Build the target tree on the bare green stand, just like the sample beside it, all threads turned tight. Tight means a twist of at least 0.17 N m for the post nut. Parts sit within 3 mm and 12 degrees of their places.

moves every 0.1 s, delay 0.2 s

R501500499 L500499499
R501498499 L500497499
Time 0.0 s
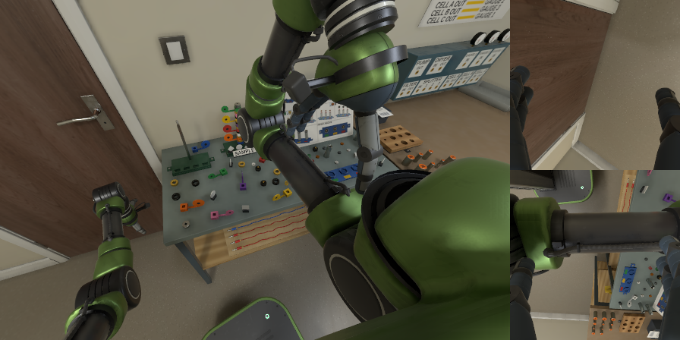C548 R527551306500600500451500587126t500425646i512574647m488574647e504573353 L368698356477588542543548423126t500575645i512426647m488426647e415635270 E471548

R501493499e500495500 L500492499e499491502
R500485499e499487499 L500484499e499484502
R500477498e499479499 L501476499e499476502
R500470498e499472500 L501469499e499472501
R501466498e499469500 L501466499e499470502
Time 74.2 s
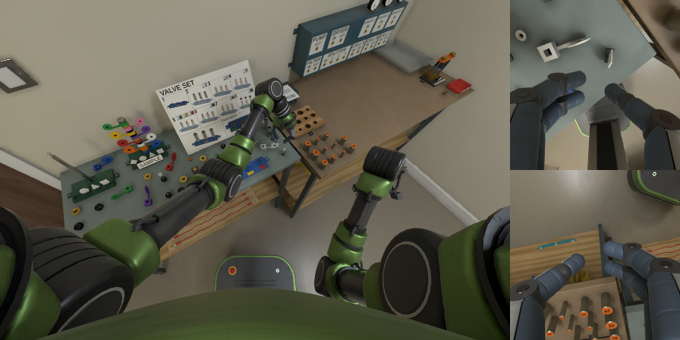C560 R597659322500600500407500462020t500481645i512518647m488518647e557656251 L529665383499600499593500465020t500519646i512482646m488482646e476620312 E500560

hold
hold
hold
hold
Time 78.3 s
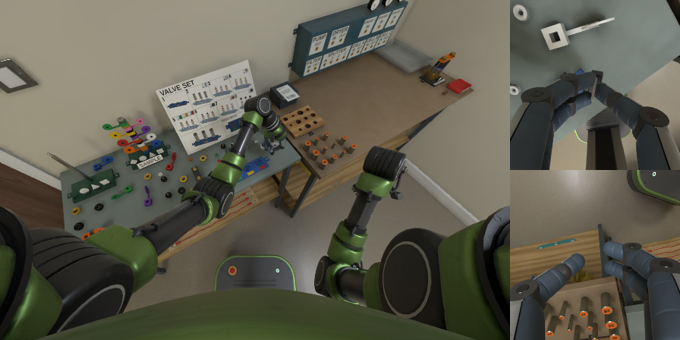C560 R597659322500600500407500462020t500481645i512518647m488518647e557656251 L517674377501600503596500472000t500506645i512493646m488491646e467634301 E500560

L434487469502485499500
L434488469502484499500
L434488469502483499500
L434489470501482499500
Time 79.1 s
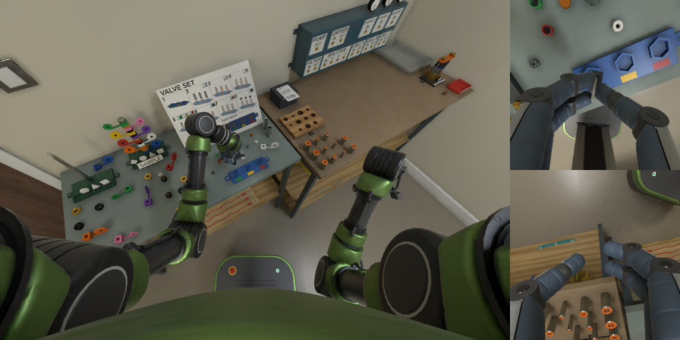C560 R597659322500600500407500462020t500481645i512518647m488518647e557656251 L475665358503600509600497507000t500507645i512493646m488491646e448651276 E500560

L434491470500479500500
L434492470500478500500
L435492471500477500500
L436493471500476500500
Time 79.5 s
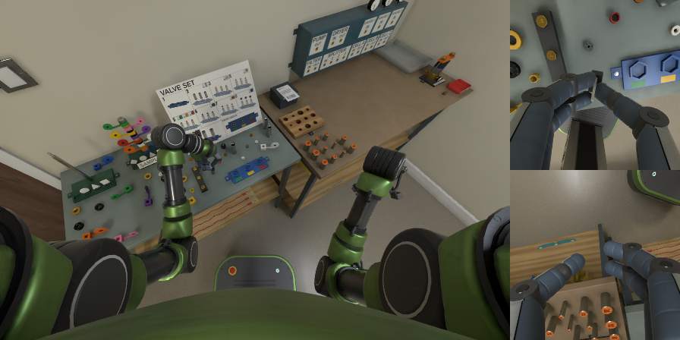C560 R597659323500600500407500462020t500481645i512518647m488518647e557656252 L451662347501599510595496532000t500507645i512493646m488491646e442655263 E500560

L437493472500475501500
L438493473500475501500
L439494475500475501500
L440495476499475500500
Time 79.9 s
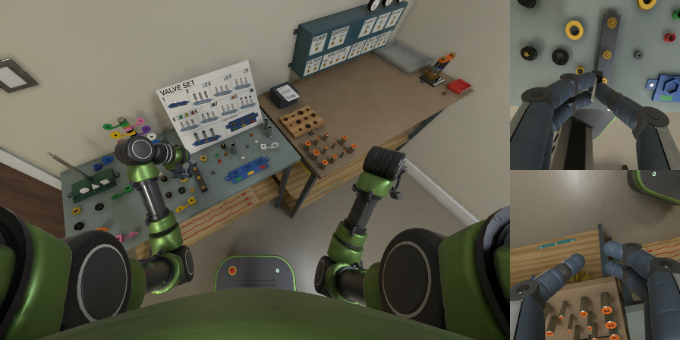C560 R597659323500600500407500462020t500481645i512518647m488518647e557656252 L432660339499599511585495553000t500507645i512493646m488491646e441655258 E500560

L441495477499475500500
L441495478499475500500
L441495479500475500500
L441496480500475500500
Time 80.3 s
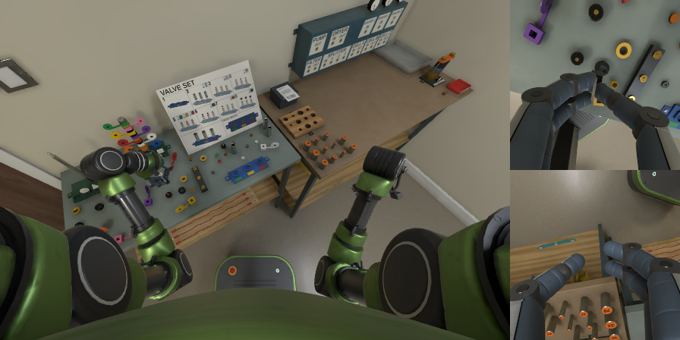C560 R597659323500600500407500462020t500481645i512518647m488518647e557656252 L413658331497599510567495574000t500506645i512493646m488491646e439656255 E500560

L440497480500475500500
L439498481499475500500
L438498482499475499500
L436499483498476499500
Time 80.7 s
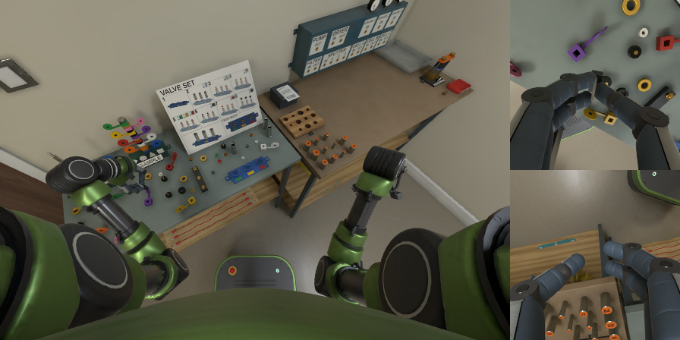C560 R597659323500600500407500462020t500481645i512518647m488518647e557656252 L391657324495600508540495591000t500506645i512493646m488491646e434655256 E500560

L434500484498476499500
L432502486498476498500t500489495i500510495m500510495
L431504490498476498500
L430507494498476498500
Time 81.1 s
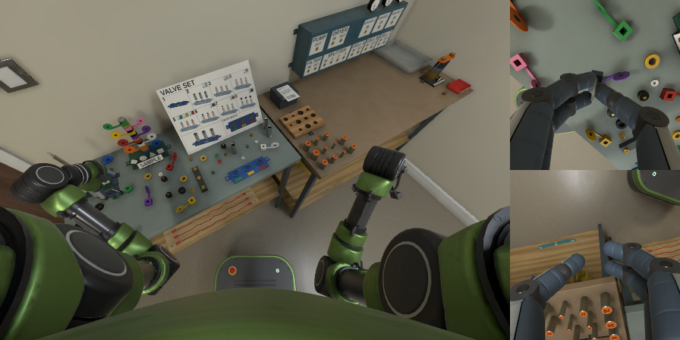C560 R597659323500600500407500462020t500481645i512518647m488518647e557656252 L373657319495600505517496598000t500506645i512493646m488491646e428654258 E500560

L430510500498477498500
L431514507498478498500
L433518513498479498500
L435522517499479499500
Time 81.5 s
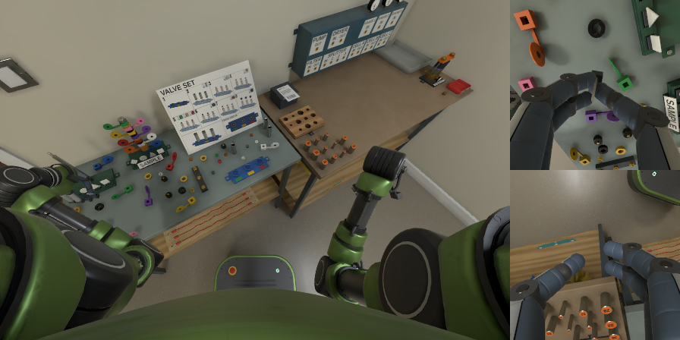C560 R598659323500600500407500462020t500481645i512518647m488518647e558656252 L350659317498600502490498599000t500507645i512493646m488492646e416650262 E500560

L438524518500479500500
L442527517500479501500
L452526514500481501500
L467523510500486501500
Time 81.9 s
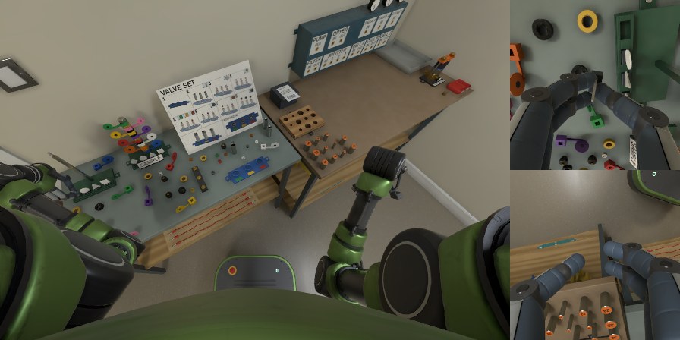C560 R598659323500600500407500462020t500481645i512518647m488518647e558656252 L329666322501600500467500594000t500507645i512493646m488492646e404644267 E500560

L481517507
hold
hold
hold
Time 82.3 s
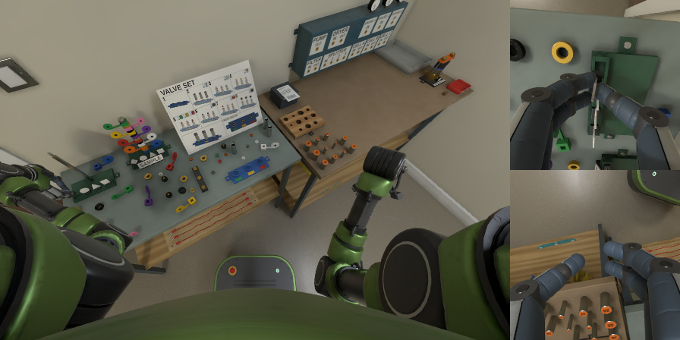C560 R598659323500600500407500462020t500481645i512518647m488518647e558656251 L316674325501600499451501587000t500507645i512493646m488492646e398639271 E500560

hold
hold
hold
L502499499
L503499499
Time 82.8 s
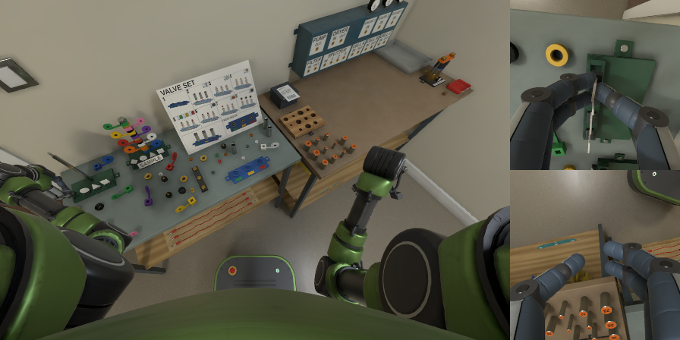C560 R598659323500600500407500462020t500481645i512518647m488518647e558656252 L315675326500600500450500587000t500507645i512493646m488492646e398639271 E500560

hold
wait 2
L501499500500499500500
L501500499
L501503499500498500500
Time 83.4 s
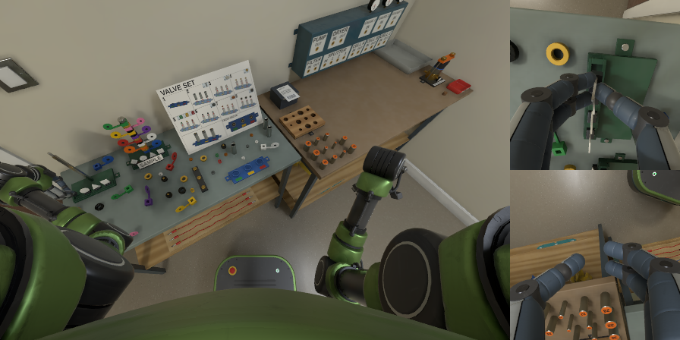C560 R598659323500600500407500462020t500481645i512518647m488518647e558656252 L315675326500600500450500587000t500507645i512493646m488492646e398640271 E500560

L501505499501498500500
L500506499501497500500
L500506499
L500506499
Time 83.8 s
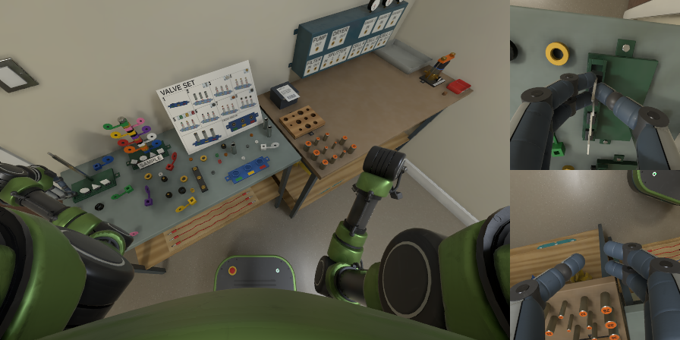C560 R598659323500600500407500462020t500481645i512518647m488518647e558656252 L315676326500600500448500586000t500507645i512493646m488492646e398640271 E500560

L501505499
L501505499
L501505499
L501505499
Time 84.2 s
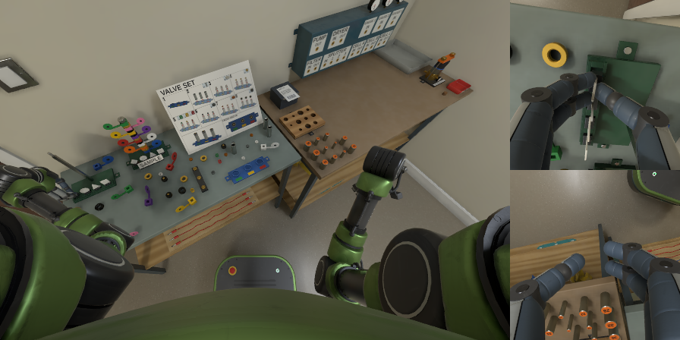C560 R598659323500600500407500462020t500481645i512518647m488518647e558656252 L315679326500600500447500585000t500507645i512493646m488492646e399640270 E500560

L501505499
L501505499
L501504499
L501503499
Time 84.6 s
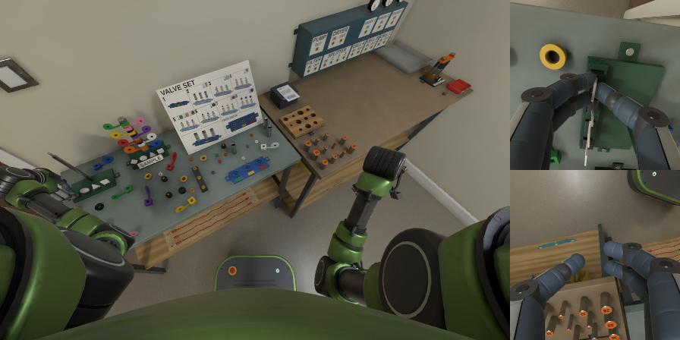C560 R598659323500600500407500462020t500481645i512518647m488518647e558656252 L315681326500600500447500585000t500507645i512493646m488492646e399641270 E500560

hold
hold
R496498501501497500500t500496500i500505500m500505500 L501499499t500492497i500508497m500507497
R488496503501494500500t500494500i500507500m500507500 L501498499t500497499i500503499m500502499
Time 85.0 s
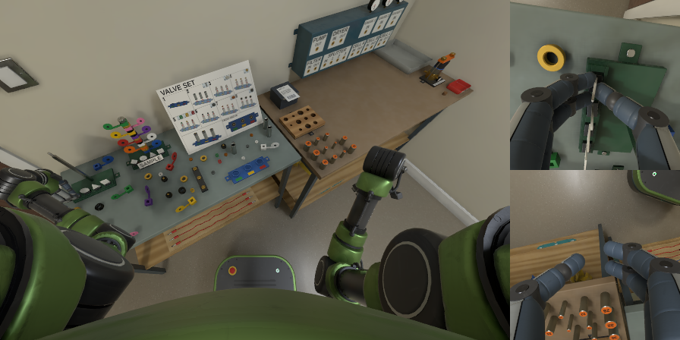C560 R598659323500600500407500462020t500481645i512518647m488518647e558656252 L315682326500600500447500585000t500507645i512493646m488492646e399641270 E500560

R474495507501488501500 Lt500501500i500499500m500499500
R460495511501483501500 L501496499t500502500i500498500m500498500
R449497515502478501500 L501490499500504501500t500503500i500497500m500497500
R443499517502476501500 L502481499501511502500t500504500i500496500m500496500
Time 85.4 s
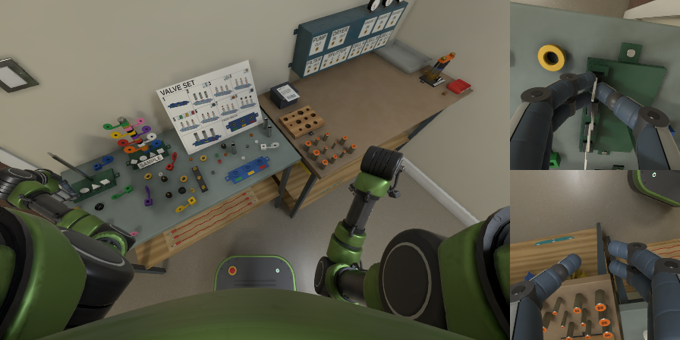C560 R594658324500600501410501457030t500476645i512523647m488523647e557656251 L315682326500600500447500585000t500508645i512492647m488491646e399641270 E500560

R439500518502474502500 L505471499502525507500t500510500i500492500m500492500
R437501518501474502500 L508464499504539513500m500494500
R435502519501474502500 L513466499506548523500i500494500
R434502519501474502500 L515471498508552531500m500498501
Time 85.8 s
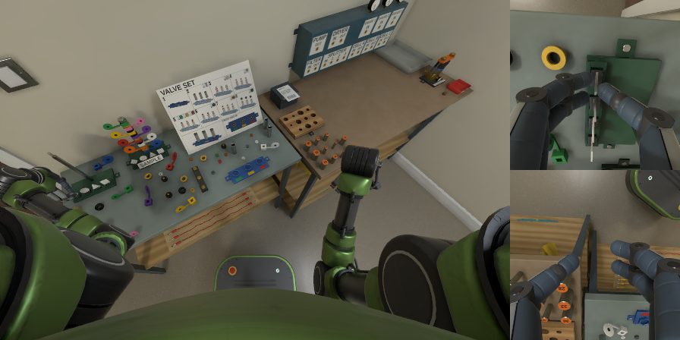C560 R577658329499600502424501435033t500475645i512525647m488525647e556656250 L316677326498600501456498590008t500513645i512488647m488487646e399641270 E500560

R432502520501474503500 L518479498506553536500
R431502520501475503500 L520484499503552540500
R430502521501475503500 L521490500498551541500
R429503521501476502500 L523495500493550542500
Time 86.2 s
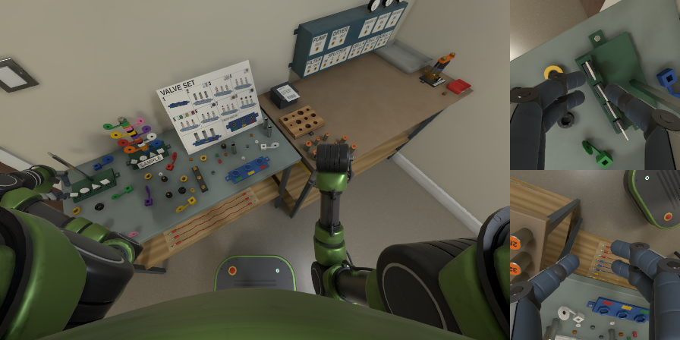C560 R555658336497600502445501416033t500475645i512525647m488525647e555656252 L319668326472595516513488598020t500519645i512482647m488482647e406646264 E500560

R429503522501477502500 L525499501487550541500
R428503522501478503500 L527502501481549539500
R429502522500480503500 L528505501475548537500
R429502521500481503500 L530507501471547536500
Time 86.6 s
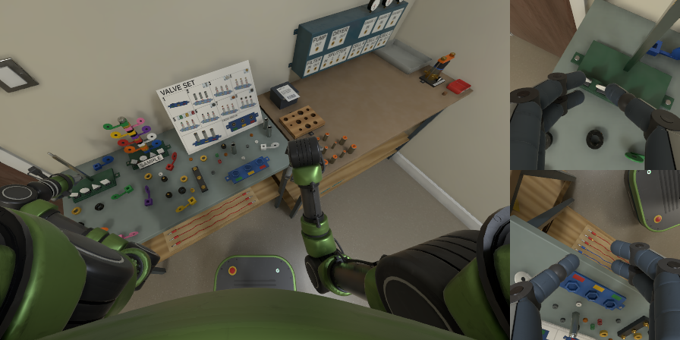C560 R529660343495600502473500404033t500475645i512525647m488525647e550655261 L327665326444575536569518570020t500519645i512482647m488482647e419652258 E500560

R429502522500482503500 L531507501468546534500
R429502521501482503500 L532506501466545532500
R429502522501483503500 L534504500464544531500
R429503521500484503500 L535503499463543531500
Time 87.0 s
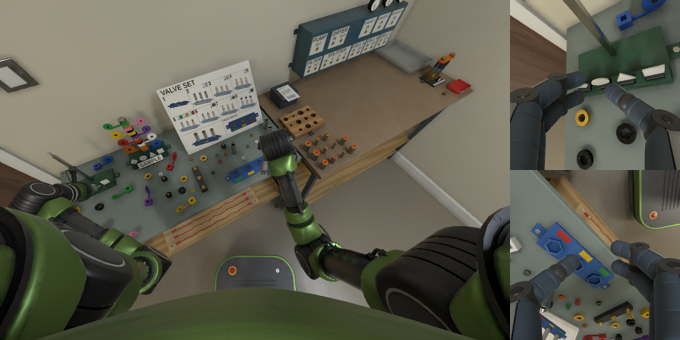C560 R506660350492600500494500400033t500475645i512525647m488525647e542652270 L336668327437563545576563517020t500519645i512482647m488482647e427654257 E500560

R431504521500485503500 L537501498462543531500
R435506520500486503500 L538500497462543530500
R449507516500489503500 L539498497462543530500
R464507512500491502500 L541496496463543530500
